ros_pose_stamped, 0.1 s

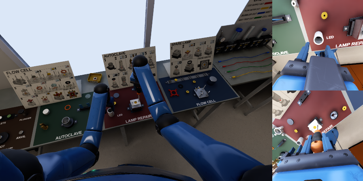R 578 13 241, 0 0 -100, -24 -97 0, 32. L 495 214 113, 0 1 -100, -4 -100 -1, 56. Base. Camera 100 4 910, 57 3 -82, 6 -100 0
right_pose: {position: {x: 0.5784, y: 0.0127, z: 0.2414}, orientation: {x: 0.993, y: -0.119, z: 0.001, w: 0.001}}
right_gripper: {position: 0.0317}
left_pose: {position: {x: 0.4953, y: 0.2137, z: 0.1128}, orientation: {x: -1.000, y: 0.022, z: -0.001, w: 0.004}}
left_gripper: {position: 0.0556}
base: {forward: 0.0000, left: 0.0000, turn_left: 0.000}

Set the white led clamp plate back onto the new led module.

right_pose: {position: {x: 0.5798, y: 0.0137, z: 0.2391}, orientation: {x: 0.930, y: -0.367, z: 0.000, w: 0.001}}
right_gripper: {position: 0.0002}
left_pose: {position: {x: 0.4963, y: 0.2139, z: 0.1122}, orientation: {x: -1.000, y: 0.022, z: 0.000, w: 0.004}}
base: {forward: 0.0002, left: -0.0001, turn_left: 0.000}
